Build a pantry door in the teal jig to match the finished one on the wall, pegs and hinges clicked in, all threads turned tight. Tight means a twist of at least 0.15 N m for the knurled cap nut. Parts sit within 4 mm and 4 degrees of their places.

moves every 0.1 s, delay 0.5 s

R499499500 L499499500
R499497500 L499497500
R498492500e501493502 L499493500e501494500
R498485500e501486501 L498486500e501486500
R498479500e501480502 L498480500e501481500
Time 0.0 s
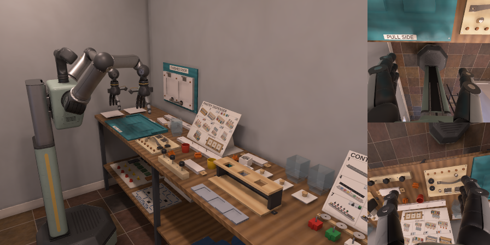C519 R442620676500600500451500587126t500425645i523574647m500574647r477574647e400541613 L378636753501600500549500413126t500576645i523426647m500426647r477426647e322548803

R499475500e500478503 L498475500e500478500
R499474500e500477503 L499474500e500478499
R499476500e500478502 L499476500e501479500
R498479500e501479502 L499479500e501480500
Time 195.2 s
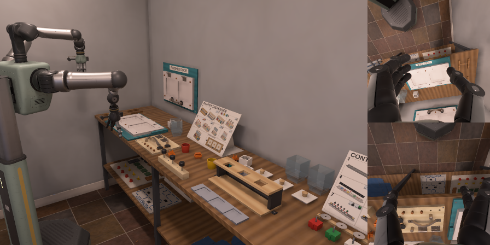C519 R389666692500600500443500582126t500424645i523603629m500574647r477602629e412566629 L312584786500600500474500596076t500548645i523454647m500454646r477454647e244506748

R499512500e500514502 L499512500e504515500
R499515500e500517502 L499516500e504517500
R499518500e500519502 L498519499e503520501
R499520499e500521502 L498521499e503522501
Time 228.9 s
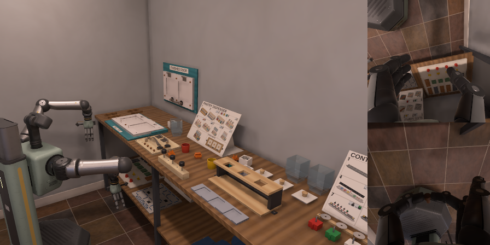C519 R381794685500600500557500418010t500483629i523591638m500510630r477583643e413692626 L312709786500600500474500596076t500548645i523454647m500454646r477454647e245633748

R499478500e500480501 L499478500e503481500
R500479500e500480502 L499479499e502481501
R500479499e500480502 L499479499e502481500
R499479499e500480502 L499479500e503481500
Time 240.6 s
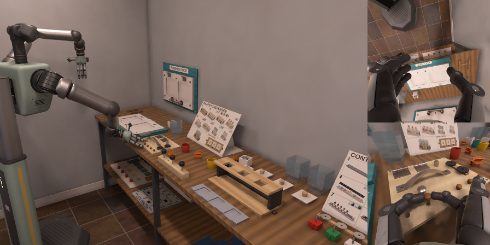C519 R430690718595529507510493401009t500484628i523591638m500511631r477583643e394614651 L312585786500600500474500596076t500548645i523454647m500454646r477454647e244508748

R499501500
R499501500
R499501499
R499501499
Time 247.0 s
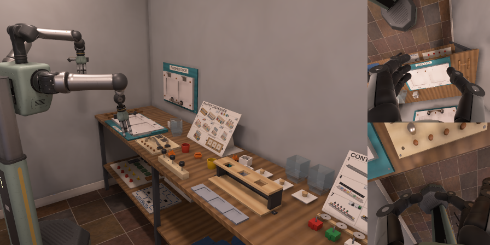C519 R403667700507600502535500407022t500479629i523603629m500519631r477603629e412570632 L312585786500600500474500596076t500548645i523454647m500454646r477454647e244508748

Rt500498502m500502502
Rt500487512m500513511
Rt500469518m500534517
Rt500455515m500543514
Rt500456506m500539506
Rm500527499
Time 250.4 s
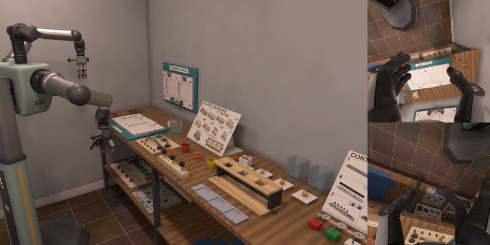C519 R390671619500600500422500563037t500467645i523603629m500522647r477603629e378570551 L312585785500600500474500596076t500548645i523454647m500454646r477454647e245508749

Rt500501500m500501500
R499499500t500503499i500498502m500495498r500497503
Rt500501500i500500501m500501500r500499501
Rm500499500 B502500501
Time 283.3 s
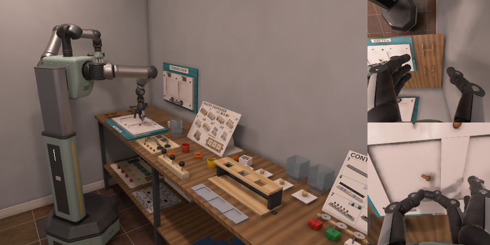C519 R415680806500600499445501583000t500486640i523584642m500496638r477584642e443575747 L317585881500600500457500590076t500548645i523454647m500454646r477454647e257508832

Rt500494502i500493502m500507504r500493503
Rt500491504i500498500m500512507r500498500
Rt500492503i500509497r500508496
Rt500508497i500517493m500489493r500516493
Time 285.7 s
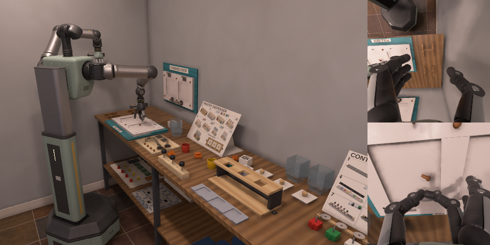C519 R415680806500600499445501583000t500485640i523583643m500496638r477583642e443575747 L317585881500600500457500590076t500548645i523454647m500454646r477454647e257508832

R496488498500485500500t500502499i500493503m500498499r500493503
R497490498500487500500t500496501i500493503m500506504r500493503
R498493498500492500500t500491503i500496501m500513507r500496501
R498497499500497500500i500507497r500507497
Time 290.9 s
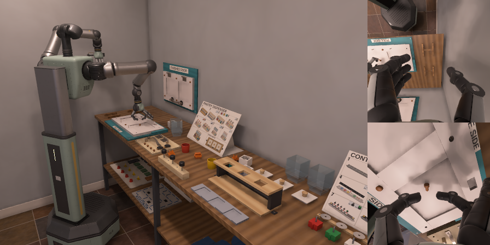C519 R413683803507600500599493510028t500476629i523603629m500522630r477600631e441566754 L317585881500600500457500590076t500548645i523454647m500454646r477454647e257508832

R499500499
R499503499
R499507498500499500500
R499508498
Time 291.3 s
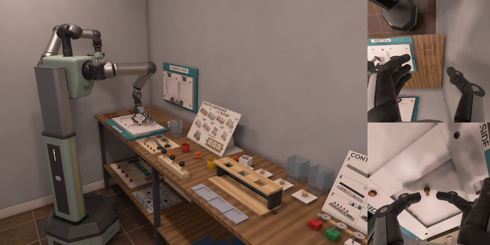C519 R413687803507600501599493509028t500476629i523603629m500522630r477600631e440569755 L317585881500600500457500590076t500548645i523454647m500454646r477454647e257508832

R499507499
R499506499
R499505499
R499504499
R499503499
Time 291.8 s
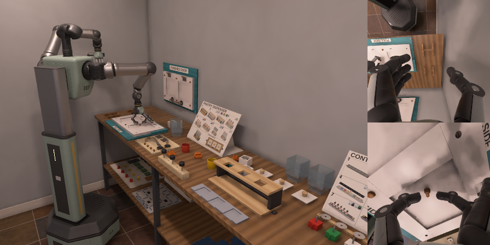C519 R413689803507600501599493510028t500476629i523603629m500522630r477600631e440570755 L317585881500600500457500590076t500548645i523454647m500454646r477454647e257508832

R499503499
R499503500r500502498
Rt500500501r500502498
Rr500502498
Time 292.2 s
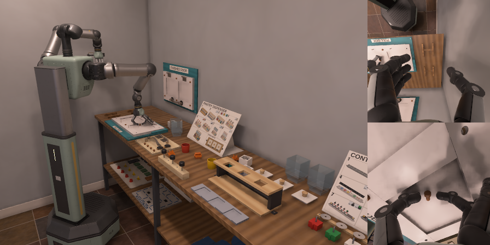C519 R412692803507600501599493510028t500476629i523603629m500522630r477600631e440572756 L317585881500600500457500590076t500548645i523454647m500454646r477454647e257508832

hold
Rr500503497
Rt500499502
Rr500503497
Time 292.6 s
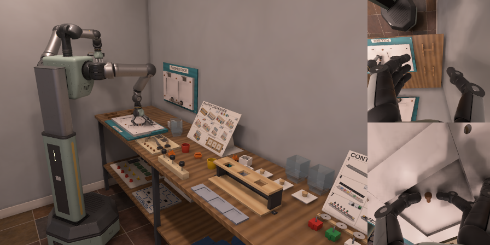C519 R412693803507600501599493510028t500477628i523603629m500522630r477601630e440572756 L317585881500600500457500590076t500548645i523454647m500454646r477454647e257508832

Rt500499503r500503497
R501501499r500503496
R501500499
R500499499t500499503r500505494
R500499500r500503497
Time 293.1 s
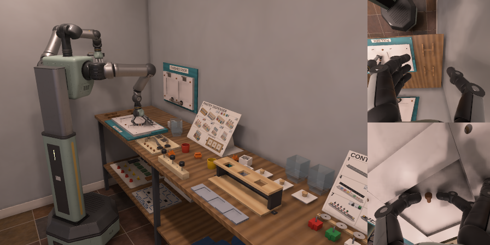C519 R412693803507600501599493510027t500477628i523603629m500522630r477602630e440572756 L317585881500600500457500590076t500548645i523454647m500454646r477454647e257508832

R500500500t500499502
R500502500r500502498
R499503500
R500503500
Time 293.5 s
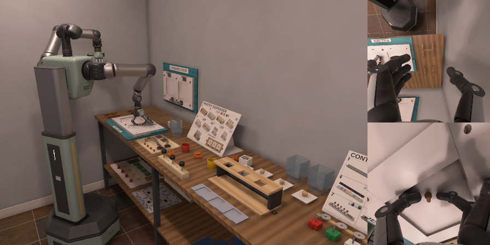C519 R412693803506600501599494510027t500477629i523603629m500522630r477602630e440572756 L317585881500600500457500590076t500548645i523454647m500454646r477454647e257508832

Rt500498501
hold
hold
R500500500
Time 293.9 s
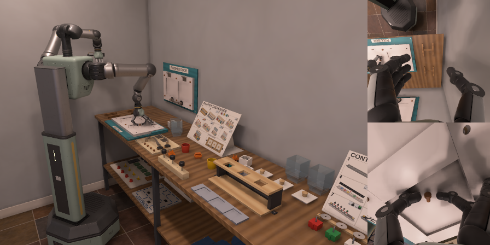C519 R412692803506600501599494510027t500477630i523603629m500522630r477602630e440572756 L317585881500600500457500590076t500548645i523454647m500454646r477454647e257508832

R500498500t500498502r500503497
R500498501500500500500
R500499501500500501500r500502498
R499501500
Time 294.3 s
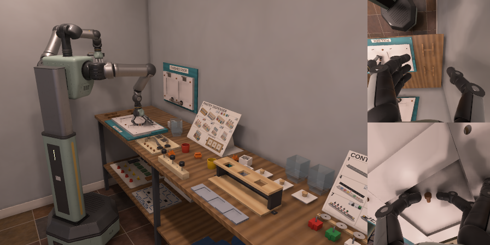C519 R412693803506600501599494511027t500477629i523603629m500522630r477602630e440572756 L317585881500600500457500590076t500548645i523454647m500454646r477454647e257508832

R499502499
R499503499r500501499
Rt500499500
Rt500499501r500501498
hold
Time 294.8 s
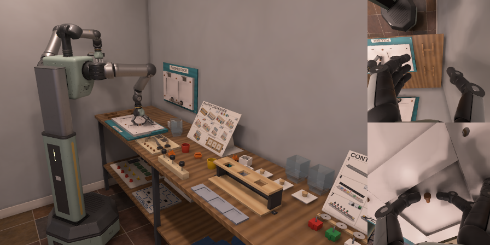C519 R413692804506600501599494511029t500476630i523603629m500522630r477602630e440572756 L317585881500600500457500590076t500548645i523454647m500454646r477454647e257508832

hold
Rr500502498
hold
Rt500503500m500497500r500501499
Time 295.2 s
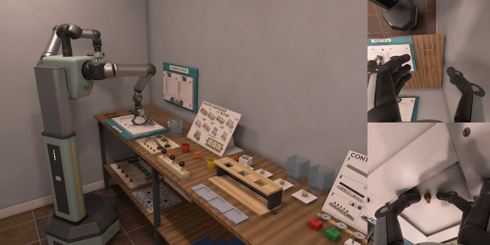C519 R412693804505600501599495511028t500476629i523603629m500522630r477602630e440572756 L317585881500600500457500590076t500548645i523454647m500454646r477454647e257508832

Rt500504500m500495500
Rt500504500
Rt500504500m500495500
Rm500495500
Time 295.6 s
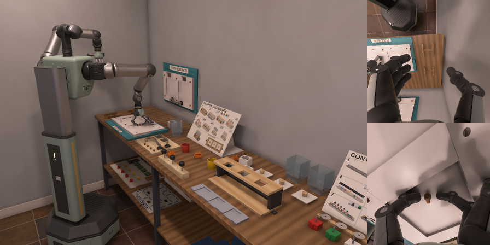C519 R412693804506600501599494511028t500476629i523603629m500522630r477602630e440572756 L317585881500600500457500590076t500548645i523454647m500454646r477454647e257508832

Rt500503501m500495500
Rt500503501m500495500
Rt500503501m500495500
Rt500503500m500495500
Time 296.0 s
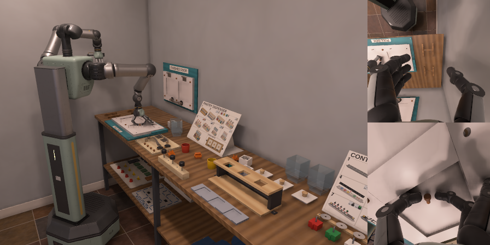C519 R412693804506600501599494510021t500479628i523603629m500518630r477602630e440572756 L317585881500600500457500590076t500548645i523454647m500454646r477454647e257508832

Rt500499500m500499499
Rt500501499i500497503m500497497r500499501
Rt500502499i500494505m500495497r500496504
Rt500503499r500493506
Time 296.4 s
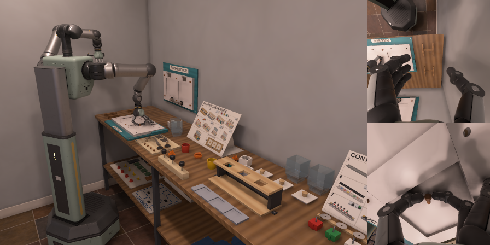C519 R412693804506600501599494510013t500482628i523603629m500512631r477602630e440572756 L317585881500600500457500590076t500548645i523454647m500454646r477454647e257508832

Ri500494505r500492507
Ri500494505
Rt500503499i500494505m500495498r500491507
Ri500494505
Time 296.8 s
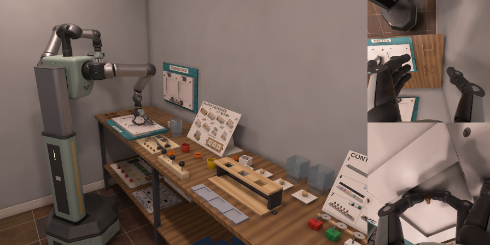C519 R412693804506600501599494510011t500482628i523603629m500511630r477602630e440572756 L317585881500600500457500590076t500548645i523454647m500454646r477454647e257508832

hold
Ri500494505
hold
hold
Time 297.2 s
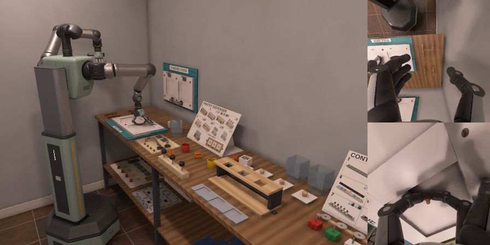C519 R413693804507600501599493510010t500483628i523600631m500510630r477600632e440572756 L317585881500600500457500590076t500548645i523454647m500454646r477454647e257508832

Rt500504499i500493505
R497502498
R497501498
R497499498
R497498498
R497497499i500493505
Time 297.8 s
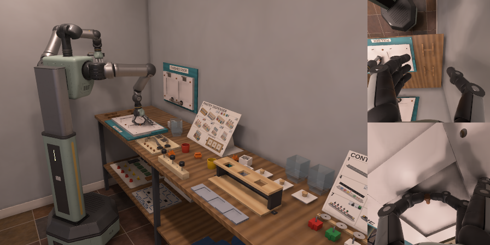C519 R413693804508600501599492510009t500483628i523598633m500510630r477597634e439572757 L317585881500600500457500590076t500548645i523454647m500454646r477454647e257508832

R498495499
R498493499i500493504
R499492498
R499491499i500496502
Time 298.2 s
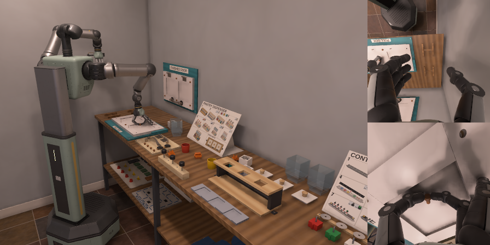C519 R413692804508600501599492510009t500483629i523595635m500510631r477595636e440572756 L317585881500600500457500590076t500548645i523454647m500454646r477454647e257508832

R499490499i500495503
R499491500e500494502
Re498495503
hold
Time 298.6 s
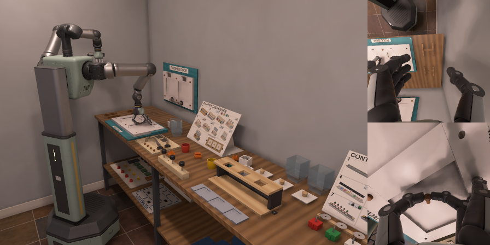C519 R412690804506600501599494510009t500483629i523588640m500510631r477589640e440571755 L317585881500600500457500590076t500548645i523454647m500454646r477454647e257508832

hold
R499499499
R499494499
R499485499
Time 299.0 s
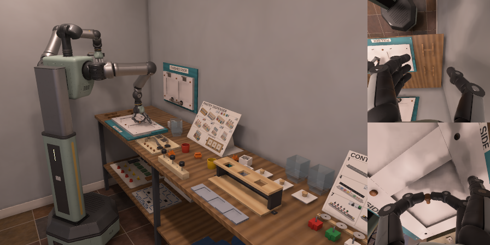C519 R413686804505600501599495510009t500483629i523583643m500510631r477589640e441569754 L317585881500600500457500590076t500548645i523454647m500454646r477454647e257508832

R500477501500501500500
R500475503500503500500
R501477508500507501500
R503480514500511501500
R505484519500514501500
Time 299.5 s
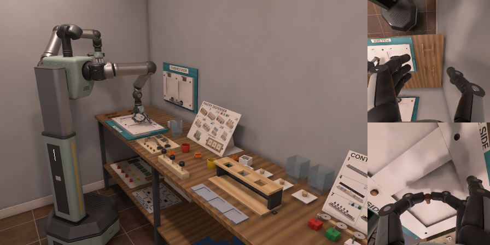C519 R413685804505600501599495510009t500483629i523583643m500510631r477589640e441567754 L317585881500600500457500590076t500548645i523454647m500454646r477454647e257508832

R505489523500516501500
R505493524499518501500
R505494523500518501500
R505494523501518501500
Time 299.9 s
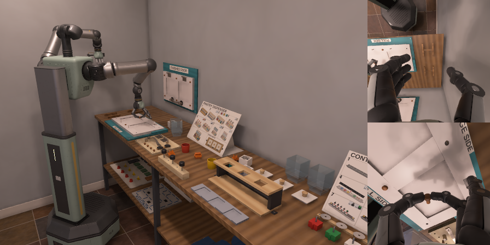C519 R413675806504600501600496503009t500483629i523583643m500510631r477589640e441562753 L317585881500600500457500590076t500548645i523454647m500454646r477454647e257508832

R506494523501518501500
R505495521501516501500
R504496518501513501500
R502497511500509501500
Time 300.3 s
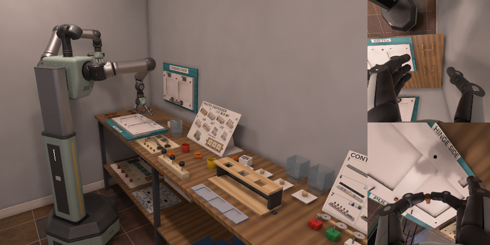C519 R415671815503600499598497481009t500483629i523583643m500510631r477589640e439562757 L317585881500600500457500590076t500548645i523454647m500454646r477454647e257508832

R500498504500504500500
hold
hold
hold
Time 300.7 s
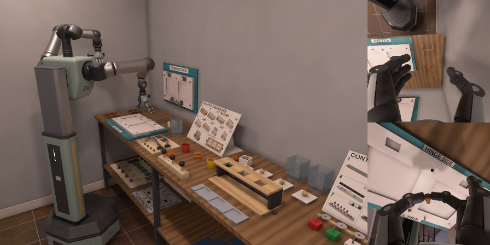C519 R418669826501600500589500454009t500483629i523583643m500510631r477589640e436563763 L317585881500600500457500590076t500548645i523454647m500454646r477454647e257508832

B495498498
R500499500 B485496493
B474493488
B463490484
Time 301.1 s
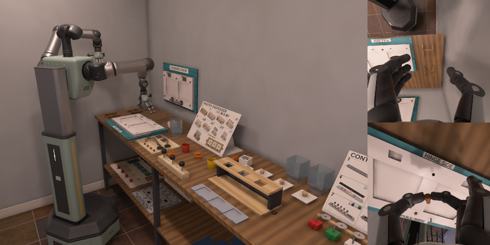C519 R419668828500600500586500449009t500483629i523583643m500510631r477589640e435563764 L317585881500600500457500590076t500548645i523454647m500454646r477454647e257508832

B455487480
B448485476
B441484473
B437483472
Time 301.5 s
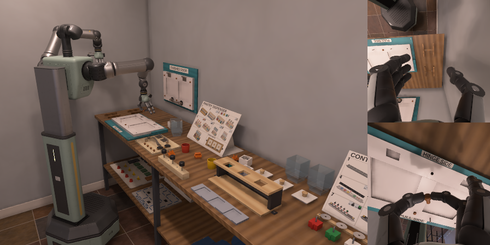C519 R419669826500600500586499449009t500483629i523583643m500510631r477589640e435563760 L318586879500600499457501590076t500548645i523454647m500454646r477454647e257508830

B437483472
B437483471
B440484472
B443484474
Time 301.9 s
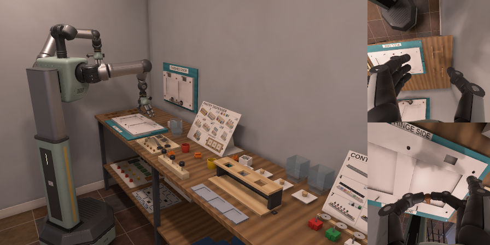C519 R422668794500600500582500443009t500483629i523583643m500510631r477589640e433563723 L324585854500600500464500593076t500548645i523454647m500454646r477454647e260508807

B448486477
B455488480
B465490484
R498499502 B475492488
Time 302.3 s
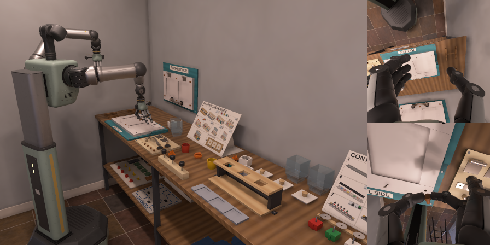C519 R422668754500600500577500436009t500483629i523583643m500510631r477589640e427563684 L330585822500600500472500596076t500548645i523454647m500454646r477454647e263508782

B485495493
hold
hold
hold
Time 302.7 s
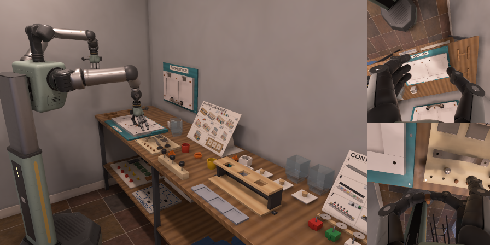C519 R419668724500600500572500431009t500483629i523583643m500510631r477589640e420563656 L332585798500600500478500598076t500548645i523454647m500454646r477454647e263508764

hold
hold
hold
hold
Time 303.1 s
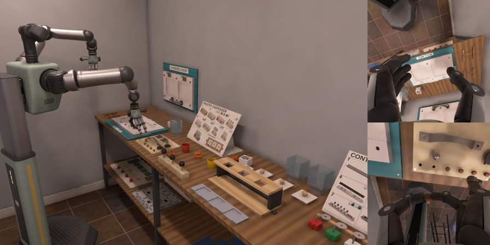C519 R419668716500600500571500430009t500483629i523583643m500510631r477589640e419563651 L333585792500600500480500598076t500548645i523454647m500454646r477454647e263509760

hold
hold
hold
R500499498503501496500
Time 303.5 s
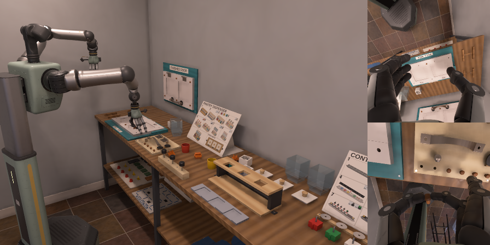C519 R419668717500600500571500430009t500483629i523583643m500510631r477589640e419563650 L333585793500600500480500598076t500548645i523454647m500454646r477454647e262508760

R500499497507502493500
R501500496510502490500
R502500496512503488500
R502501496512504488500
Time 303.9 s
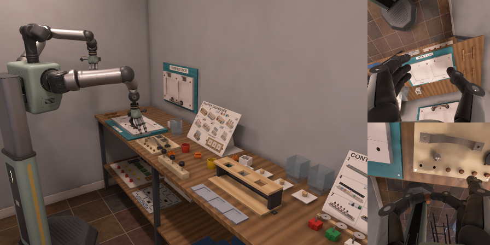C519 R419668717500600500571500430009t500483629i523583643m500510631r477589640e419563650 L333585793500600500480500598076t500548645i523454647m500454646r477454647e263508760

R502501497511504488500
R502502498511503487500
R502502498511503487500
R502502497510504487500
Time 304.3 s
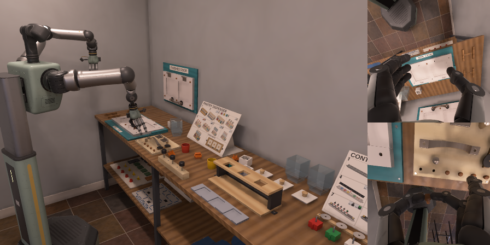C519 R419669716510599509570499428009t500483629i523583643m500510631r477589640e420563645 L332585793500600500480500598076t500548645i523454647m500454646r477454647e262508760

R502502497510505487500
R502504497510505487500
R503504498510505486500
R503504499509505487500e498510510
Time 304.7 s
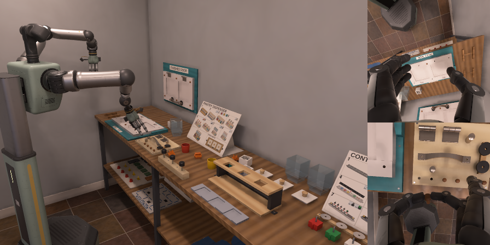C519 R422669715531591526565499424009t500483629i523583643m500510631r477589640e422567635 L333585793500600500480500598076t500548645i523454647m500454646r477454647e263508760

R502504499508505487500e498511514
R502504500507506488500
R502505499506506489500
R502505500506506489500
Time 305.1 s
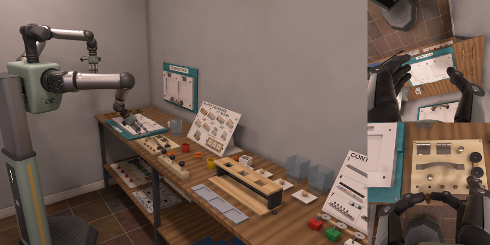C519 R423671715550579536560499420009t500483629i523583643m500510631r477589640e422572634 L333585793500600500480500598076t500548645i523454647m500454646r477454647e263508760

R502506501505507489500
R503508502504508489500
R503509502504510489500
R503510503503512490500
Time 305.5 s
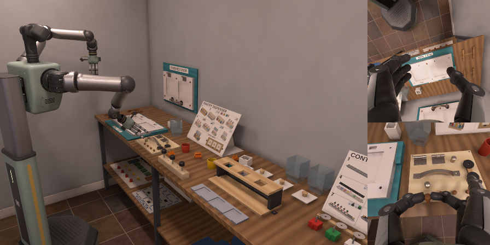C519 R425672714564566539553498416009t500483629i523583643m500510631r477589640e421576638 L333585793500600500480500598076t500548645i523454647m500454646r477454647e263508760

R503513503502513491500
R503514504501514492500
R503513505501514492500
R502513504501513493500
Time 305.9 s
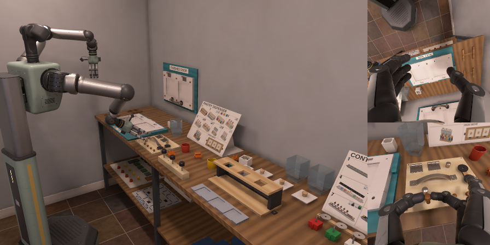C519 R427676715580549535542496409009t500483629i523583643m500510631r477589640e417595642 L333585793500600500480500598076t500548645i523454647m500454646r477454647e263508760

R501511503500511494500
R501506501500506496500
R500501500
hold
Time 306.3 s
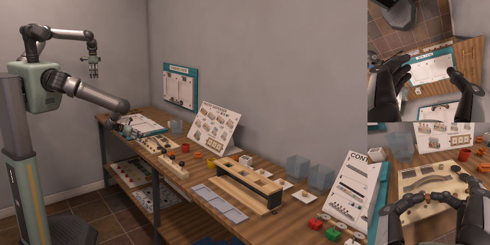C519 R429681716591538518522494403009t500483629i523583643m500510631r477589640e408613644 L333585793500600500480500598076t500548645i523454647m500454646r477454647e263508760

hold
R498503500
R497507501
R497509501
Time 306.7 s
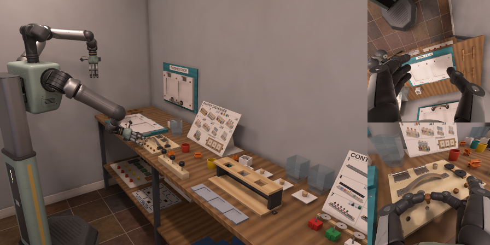C519 R430685717595531506509493401009t500483629i523583643m500510631r477589640e403619648 L332585793500600500480500598076t500548645i523454647m500454646r477454647e263508760

R498507501
R499506500
R499504499
R499502499
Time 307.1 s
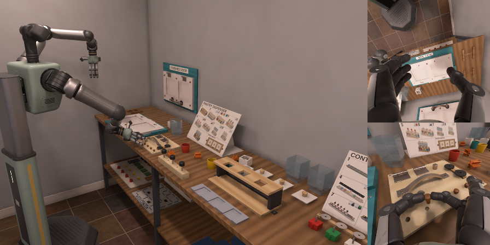C519 R430686717595531506509493401009t500483629i523583643m500510631r477589640e403619649 L332585793500600500480500598076t500548645i523454647m500454646r477454647e262508760

hold
hold
hold
R500500499
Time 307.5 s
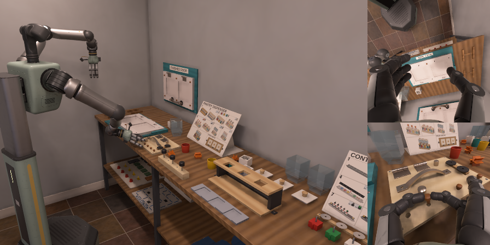C519 R430690718595531507509493401009t500483629i523583643m500510631r477589640e402619652 L332585793500600500480500598076t500548645i523454647m500454646r477454647e263508760

R500501499
R500501499
R499501499
R499501500
R499502500
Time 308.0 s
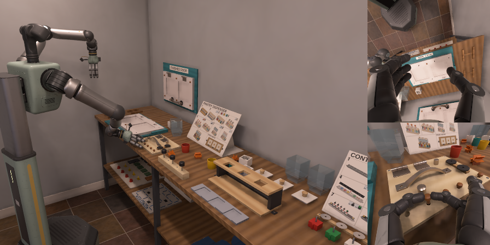C519 R430691718595531507509493401009t500483629i523583643m500510631r477589640e401619652 L332585793500600500480500598076t500548645i523454647m500454646r477454647e263508760

R499501500
R499501499
R499500499
hold
